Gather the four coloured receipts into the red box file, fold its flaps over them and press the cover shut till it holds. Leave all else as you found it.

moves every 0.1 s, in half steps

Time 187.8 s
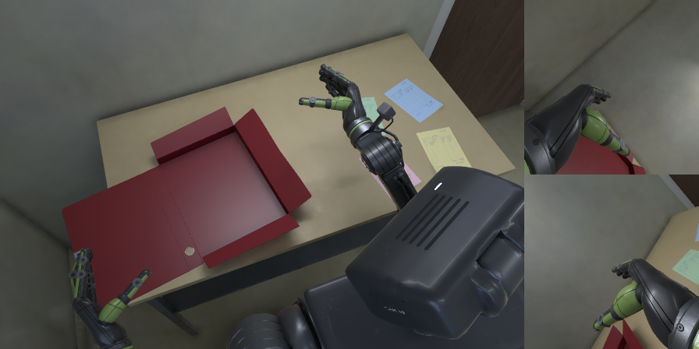C560 R525666403412495547546510588096t515488623i521606624m504606625r487607622l472604602e597727333 L428675303530489595594518472096t515512623i521394624m504394625r487393622l472396602e492713208

R501500503 L501498503
B497496501
B491485502
L506496500 B482471504
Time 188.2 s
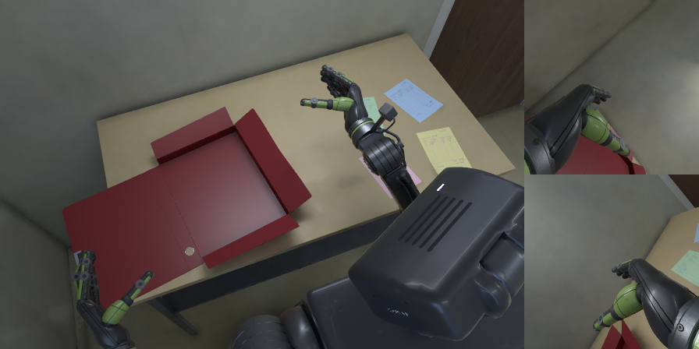C560 R528667403412496546546509588096t515488623i521606624m504606625r487607622l472604602e600727332 L431676302529489595595517473096t515512623i521394624m504394625r487393622l472396602e495713207

B476461505
B473457506
B475460506
B481470505
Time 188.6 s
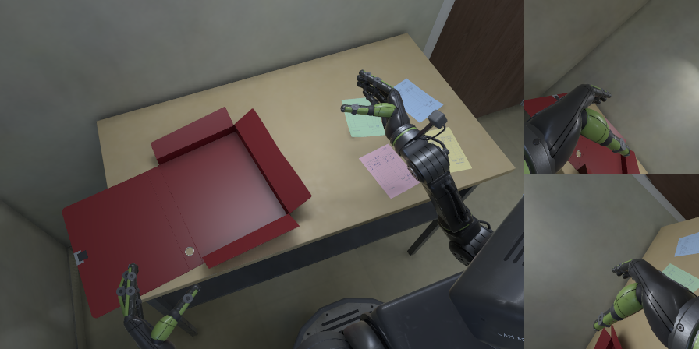C560 R549666397411495545544510589096t515488623i521606624m504606625r487607622l472604602e619727329 L454675294528489595595518474096t515512623i521394624m504394625r487393622l472396602e516713202

B490484502
hold
hold
hold
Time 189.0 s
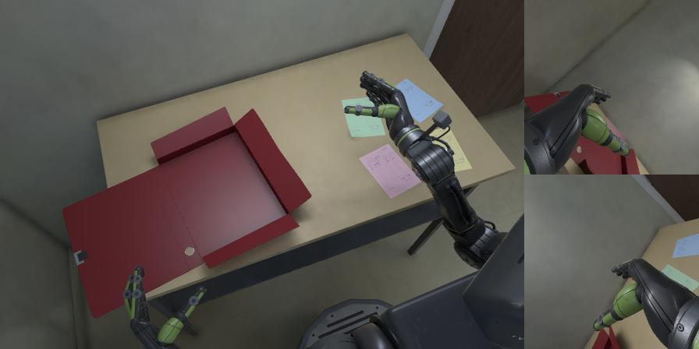C560 R549667397411496545544510589096t515488623i521606624m504606625r487607622l472604602e622727328 L454676294528489595595517475096t515512623i521394624m504394625r487393622l472396602e520713201

hold
hold
hold
hold
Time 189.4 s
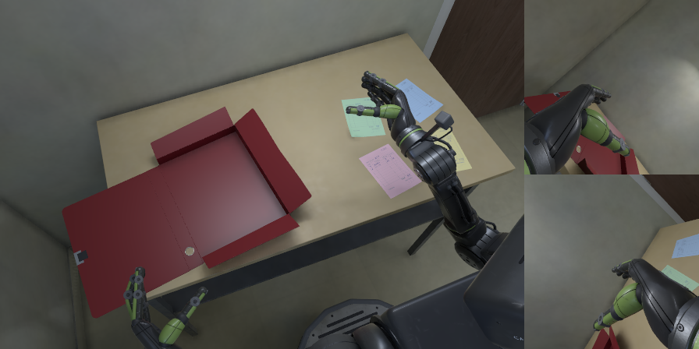C560 R550666397411495545544510589096t515488623i521606624m504606625r487607622l472604602e623727328 L455675294528489595595518475096t515512623i521394624m504394625r487393622l472396602e521713201

R499500502
hold
hold
Lm500502500
Li498500500m500519499r500511501l500502501
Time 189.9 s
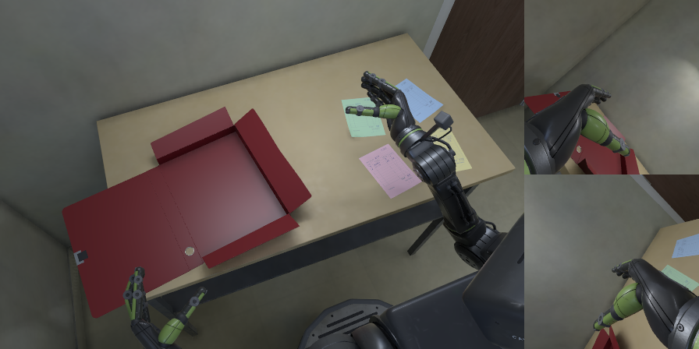C560 R550666397411495545544510589096t515488623i521606624m504606625r487607622l472604602e623727328 L455675294528489595595518475096t515512623i521394624m504394625r487393622l472396602e521713201

Li496500500m500544485r500542494l502524507
Li495500500m501555462r502563467l506554496
Lm502540457r503550448l507561468
Li498500500m502517470l505538455
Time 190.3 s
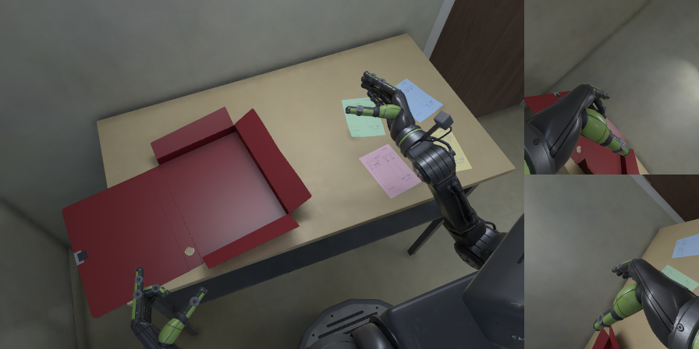C560 R550666397411495545544510589096t515488623i521606624m504606625r487607622l472604602e623727328 L455675294528489595595518475073t515512623i516396624m505453591r489457590l477451597e521713201

Ll501510465
Lm500501494l500500486
Lm500500495r500500498l500498495
R501496503 L501494503r500499496l500499497
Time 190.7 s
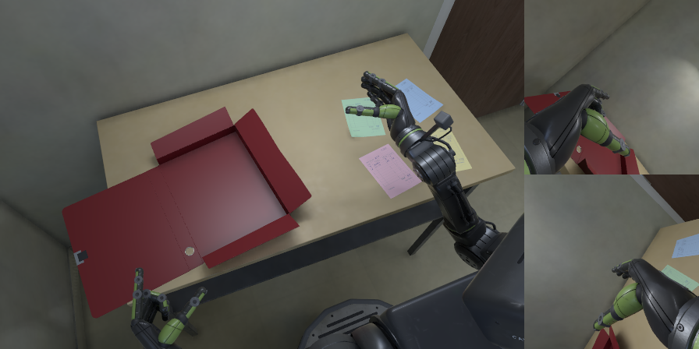C560 R550666397411495545544510589096t515488623i521606624m504606625r487607622l472604602e623727328 L455675294528489595595518475072t515512623i515394624m506457576r490461570l479462562e521713201

R501482503e500482500 L501480503r500499496e500482500
R501464503e500464500 L502464501e502464501
R501450503e499454502 L504450501e499454497
R503450503e496456505 L501448503e495452496
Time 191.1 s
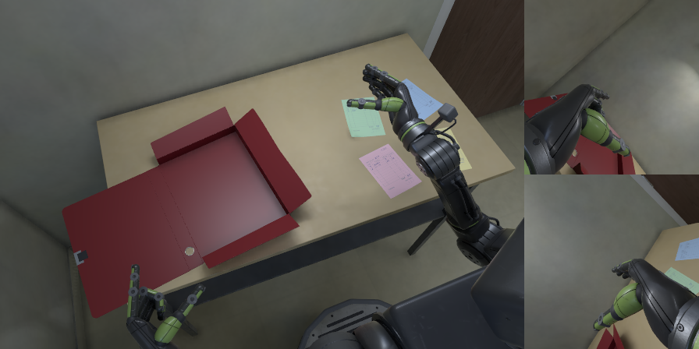C560 R550659397411495545544510589096t515488623i521606624m504606625r487607622l472604602e622720329 L455668294528489595595518475072t515512623i515394624m506457574r490460566l478461560e520706200

R502452501e497456503 L501452503e497456497
R502456501e500458500 L501456503e500458500
R501458503e500458500 L501456503e500458500
R503464503e504460495 L504462501e505462504
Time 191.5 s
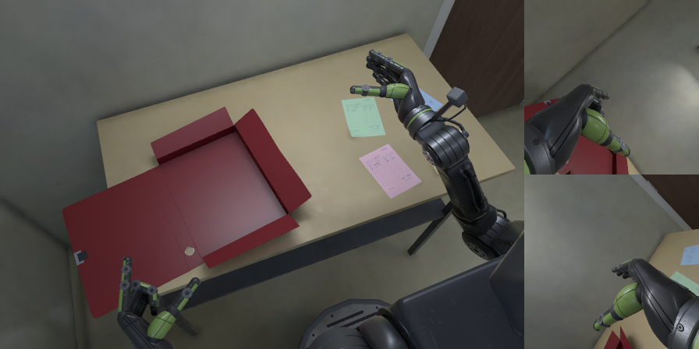C560 R550649397411495545544510589096t515488623i521606624m504606625r487607622l472604602e622711329 L455658294528489595595518475072t515512623i515394624m506457574r490460566l478461560e520697200

R501478503e508470490 L504476501e510474508
hold
hold
hold
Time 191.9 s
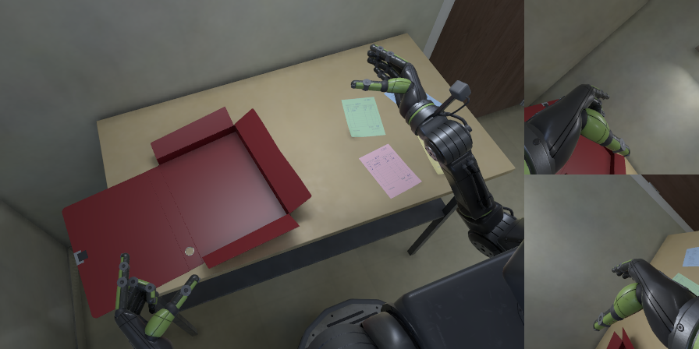C560 R550647397411495545544510589096t515488623i521606624m504606625r487607622l472604602e623707328 L455656294528489595595518474072t515512623i515394624m506457574r490460566l478461560e521693201

hold
hold
R514516497513494488500t500511501i500489501m500488500r500488500l500491504e555496507 L519508516500504511500t500489502i500511502
R527534491527488474500e606494505 L541522531501508524500t500488501
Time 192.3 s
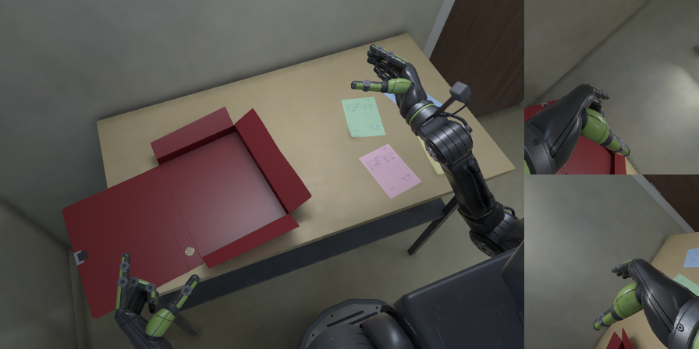C560 R550648396410497543543505590096t515491624i521602625m504603625r488604622l472602604e627707328 L456657295529490595594520474068t515510624i515398625m506457574r490460566l478461560e522695202

R539550489538484463500t500513501i500487500m500488500r500489500l500493503e636486497 L567536548502512539500t500486501i500513501
R543558484545480457500t500512500i500489500m500488500r500489500l501492503e644472489 L582546560503516548500t500490500i500511500
R543562483549480452500t500512500i500488500m500488500r500488500l501481503e641458484 L588552566502518555500t500489500i500510500
R541562482549480451500t500511500i500488500m500488500r500489500l500481502 L590556567502520556500t500489500i500510500e521518540
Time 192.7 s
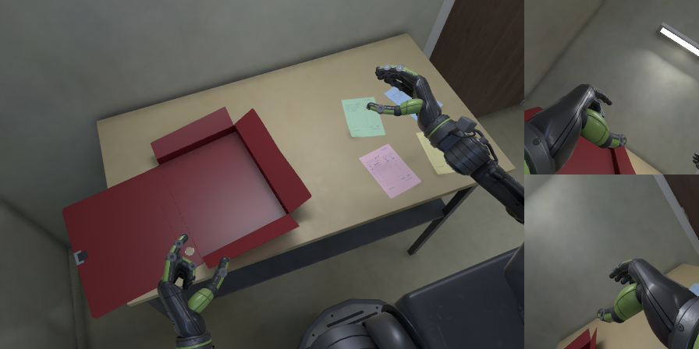C560 R559661393407514533527464589063t515508625i521585625m504586625r488587622l473587609e657701326 L473666307541499591579551465043t515494625i515414626m506457574r490460566l478461560e532706219

R540562481549478451500t500511500i500488500m500488500r500488500l500487500 L592556568500520556500t500490500i500510500e493498497
R540564481549478452500t500510500i500488500m500488500r500488500 L592556568500520556500t500490500i500510500e471492476
R540562479549478452500t500509500i500490500m500489500r500488500l500494500 L592556568502520556500t500491500i500505500e454490476
R538564478549478452500t500509500i500495500m500495500r500495500 L592558568502518556500t500493500i500506500e437490480
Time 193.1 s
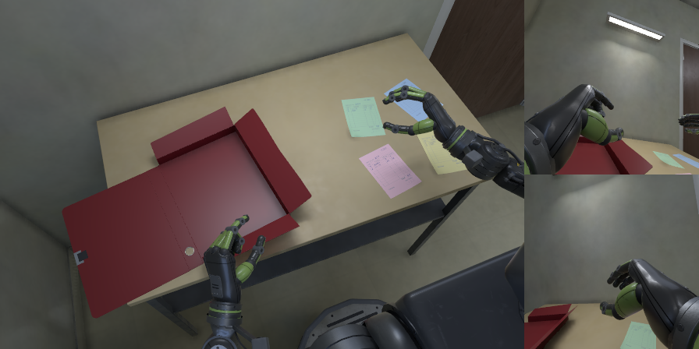C560 R568676389412537529494430571036t515520625i521570625m504571626r488572622l472573609e677690322 L494679321550517585546578457025t515481625i516425626m506457574r490460566l478461560e527705218

R538570480549478452500t500503500i500497500m500496500r500496500 L592558566500518556500t500494499i500512498m500500499r500500499l501500499e431494490
R536578480549480452500t500504500 L594560567499520558500t500498500i500503500m500499500r499500500l501500500e443506514
R533586483542482458500t500505499i500496499m500497499 L595558565499520558500m500500501r499500500e462514537
R527594485535484466500t500501500i500499500m500499500 L594560560500518556500m500500501r500500501e473516541
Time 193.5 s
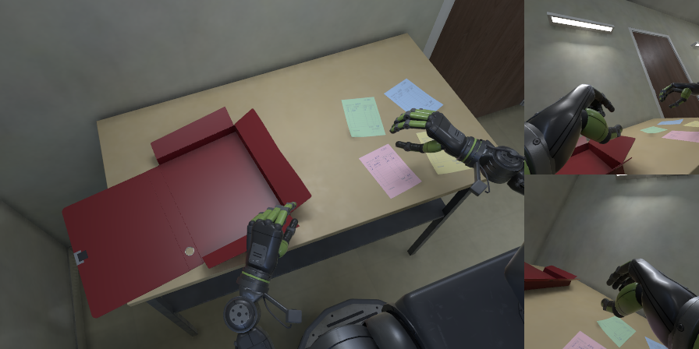C560 R576693385423555533458418540026t515526624i521567625m504567625r488568622l472570609e683688315 L514691336550537578504589455018t515477625i516431626m506456574r490460566l479461560e517707221

R518596488524490477500t500501500 L593566536501516548500
R509592493514494486500t500499500m500501500 L590574505500512539500
R504576495i500501500 L580576467499508523500e527484459
R501556496 L566576440r500500499e531470437
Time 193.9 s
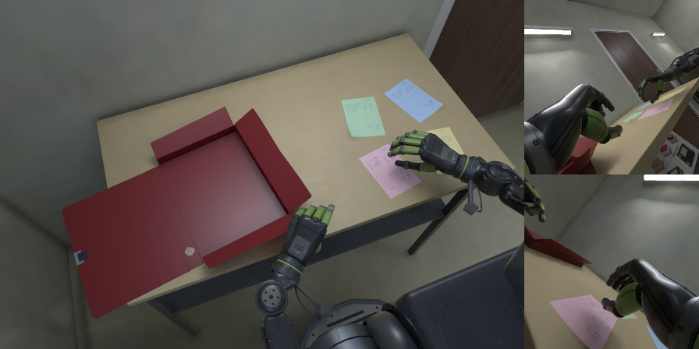C560 R579713383429560536447420527026t515526624i521567625m504567625r488568622l472570609e677696305 L534707338545549575475587458019t515477625i516429626m506457575r490460567l479461560e519707221

R499530497 L547578439e524472445
L533578455e513480466
L514568475e497492486
R497498503 L504550491e497500501
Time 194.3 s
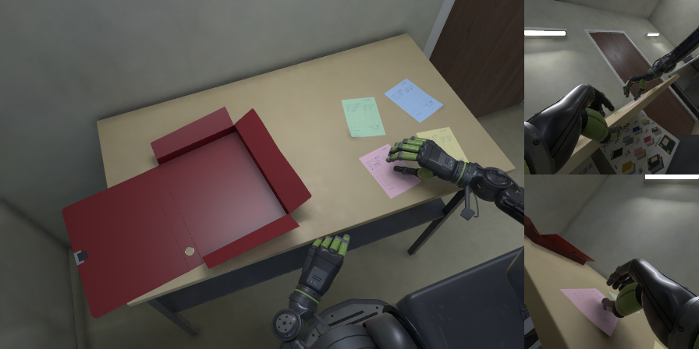C560 R579717383429560536447420528026t515526624i521567625m504567625r488568622l472570609e674698304 L541723328545549575475587458019t515477625i516429626m506457575r490460566l479461560e523703213

L499528497
hold
L497500501
hold
hold
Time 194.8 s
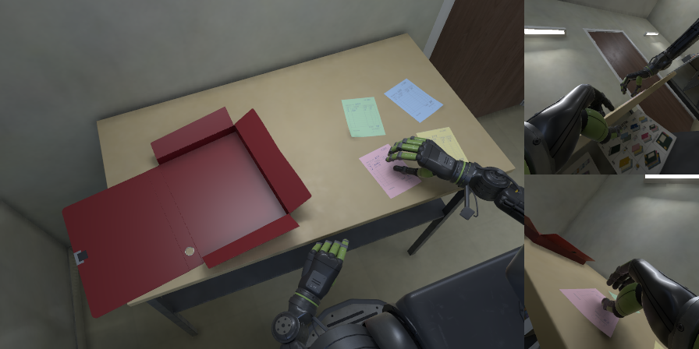C560 R579717383429560536447420528026t515526624i521567625m504567625r488568622l472570609e674698304 L541726327545550574474587458019t515477625i516429626m506457575r490460566l479461560e523703213

hold
hold
R499498504 L497498503
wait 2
R498500499
hold
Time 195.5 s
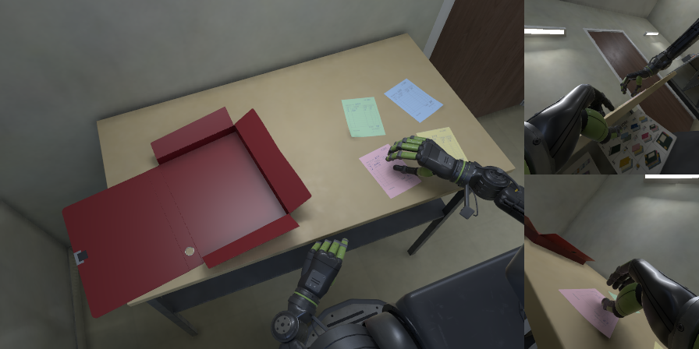C560 R579717383429560536447420528026t515526624i521567625m504567625r488568622l472570609e674698304 L541726328545550574474587458019t515477625i516429626m506457575r490460566l479461560e523703214

R497502501
R499506504500498500500
R499510504
R500510504500498500500
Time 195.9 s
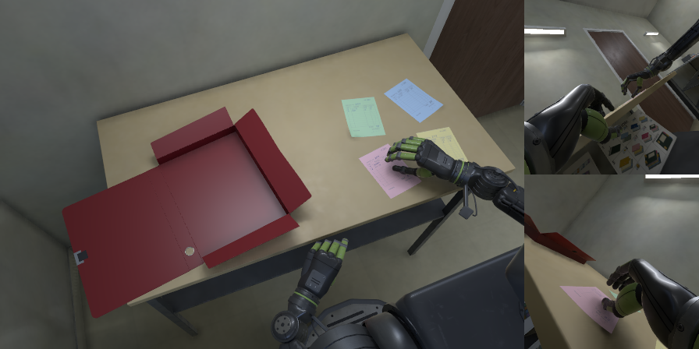C560 R579718384428560535447420527025t515527624i521567625m504567625r488568622l472570609e673699304 L541726328545550574474587458019t515477625i516429626m506457575r490460566l479461560e523703214

R499510502
R497500501
R497496501
Rt499496501
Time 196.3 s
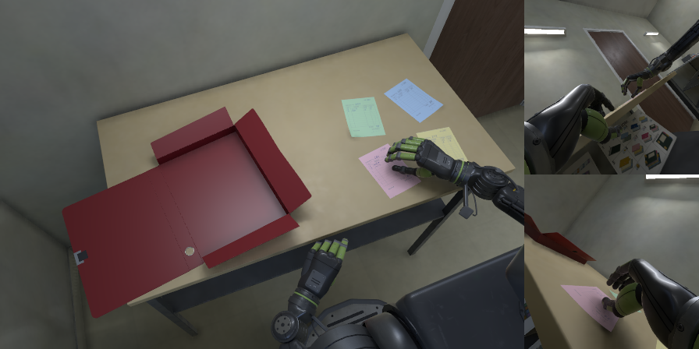C560 R579718384428560535446420527025t515528624i521567625m504567625r488568622l472570609e673699305 L541726328545550574474587458019t515477625i516429626m506457575r490460566l479461560e523703214

Rt500498501
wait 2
R498500499t499497500 L498498499
R485502488500502500500 L498496493500502500500
R469504471500504500500 L498492484
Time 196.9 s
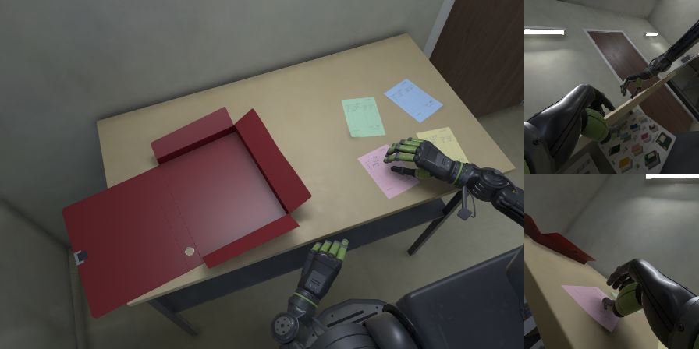C560 R577718382428560536447420527025t514528624i521567625m504567625r488568622l472570609e673699304 L541726327546550574474587458019t515477625i516429626m506457575r490460566l479461560e523703213

R449504450502508501500 L496490481500504500500
R435502436502512501500 L496492481
R424502425502514501500t501495501
R418500423502516501500t502494501 L497498497
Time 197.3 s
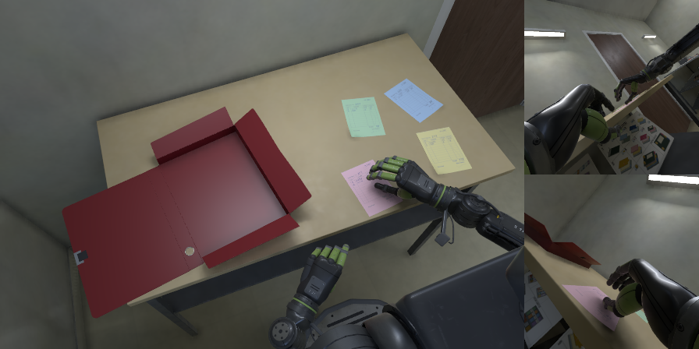C560 R563719369432559543450419531024t514529624i521567625m504567625r488568622l472570609e668703296 L541724323547550573473587458019t515477625i516429626m506457575r490460566l479461560e522701210

R416500422502516501500
R420502424502514501500t502493501
R425502428501514503500t502493502
R435502436499512502500
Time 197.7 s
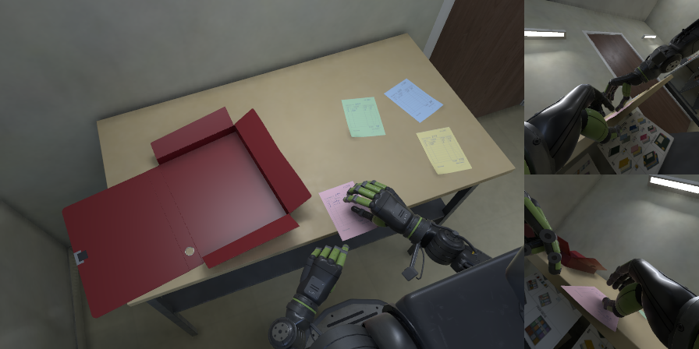C560 R547719353436558551455418535025t515527624i521567625m504567625r488568622l472570609e653709279 L541724323547550573473587458019t515477625i516429626m506457575r490460566l479461560e522701210

R450502453500510500500
R466500472500506500500
R482490486500504500500t502493501
R494478498
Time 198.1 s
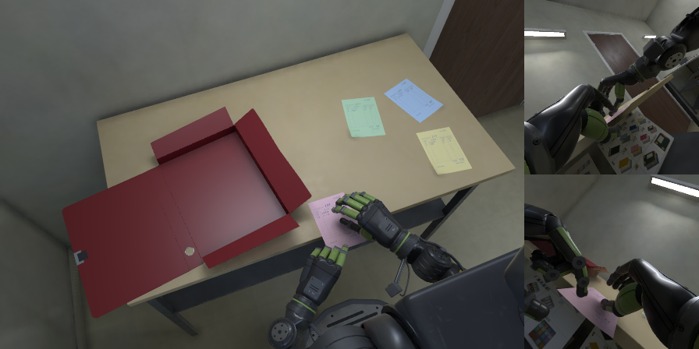C560 R541717347439558554456418537030t516522626i521567625m504567625r488568622l472570609e643709268 L540724323547550573473587458019t515477625i516429626m506457575r490460566l479461560e522701210

R503464514t500497500e542510568
R508460533t499503499e553510602
R521474568498504499500t499505499
R528490599495506496500
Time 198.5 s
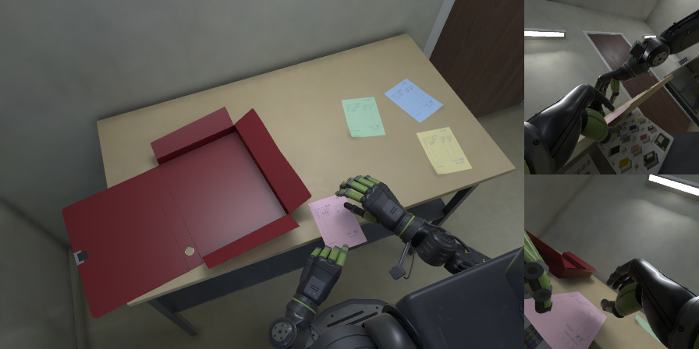C560 R545711357440559554456419539028t516524625i521567625m504567625r488568622l472570609e652710286 L541724323547550573473587458019t515477625i516429626m506457575r490460566l479461560e522701210

R531498617495506496500
R534498623495506496500
R534498623495508496500t499501500
R534498623496508494500
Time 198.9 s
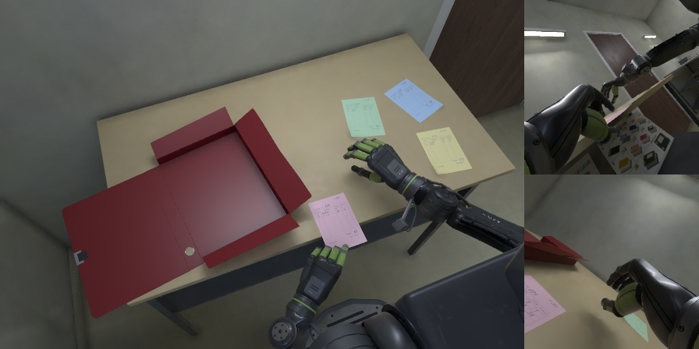C560 R552711383444562555456422544027t515526625i521567625m504567625r488568622l472570609e657707310 L541724323547550573473587458019t515477625i516429626m506457575r490460566l479461560e522701210

R534498623498508495500
R536498623497508497500
R534498621495506496500
R533498618496506494500
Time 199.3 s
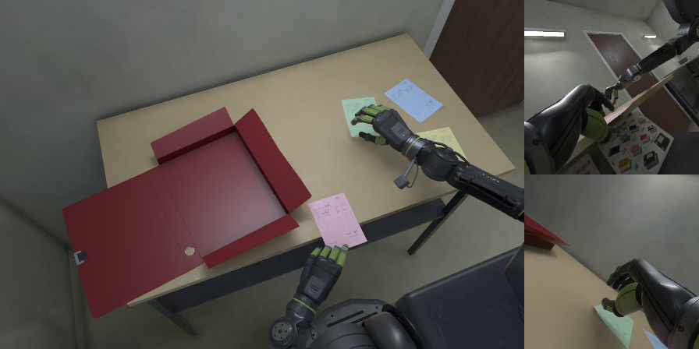C560 R560710410449566556455425548026t515526625i521567625m504567625r488568622l472570609e659700327 L541724323547550573473587458019t515477625i516429626m506457575r490460566l479461560e522701210

R532500616498508495500
R529506602497506497500
R520518566497504497500
R509528531
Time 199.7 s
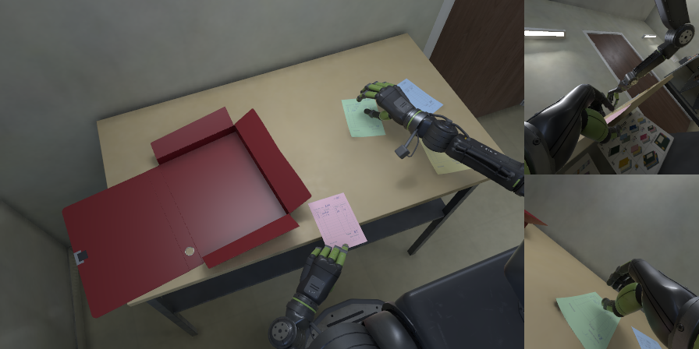C560 R565713429453568556455427552026t515526625i521567625m504567625r488568622l472570609e656693339 L541724324547550573473587458019t515477625i516429626m506457575r490460566l479461560e522701210

R502522507
R500508500
hold
hold
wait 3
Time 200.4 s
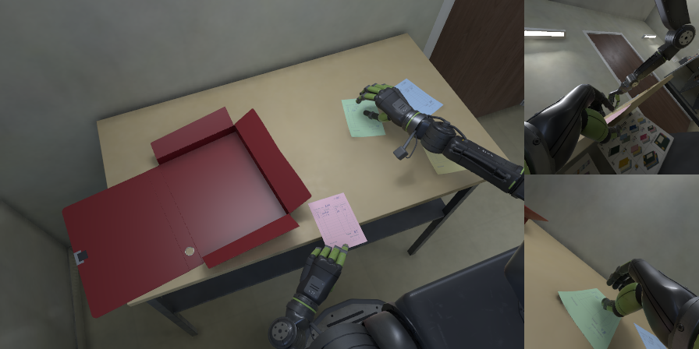C560 R565715429453568556455427552026t515526625i521567625m504567625r488568622l472570609e655695338 L541724324547550573473587458019t515477625i516429626m506457575r490460566l479461560e522701210

R499496497 L501498498
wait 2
R500498500
hold
L500500504
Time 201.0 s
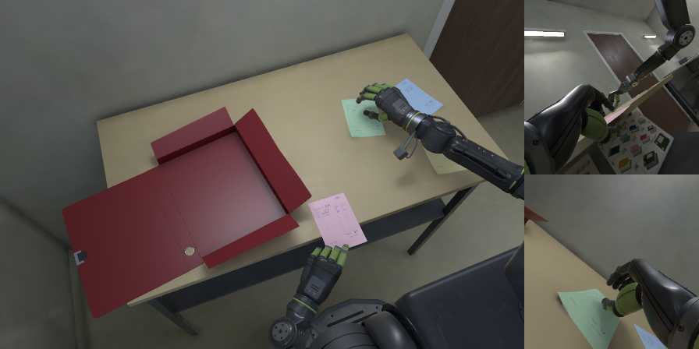C560 R565715429453568556455427552026t515526625i521567625m504567625r488568622l472570609e655695338 L541724323547550573473587458019t515477625i516429626m506457575r490460566l479461560e522701210

L501500515
L502500527t500494500i500506500
L502498533
L502498529t500494500i500507500
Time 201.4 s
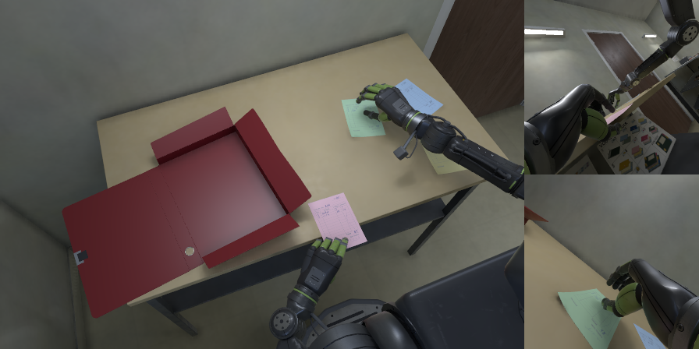C560 R565715429453568556455427552026t515526625i521567625m504567625r488568622l472570609e655695338 L541724329547550573473587458012t515472625i516434626m506457575r490460566l479461560e521703214

L501498520t500495500i500507500
L500498511t500495500i500507500
Lt500495500i501507500
Lt500494500i501507500
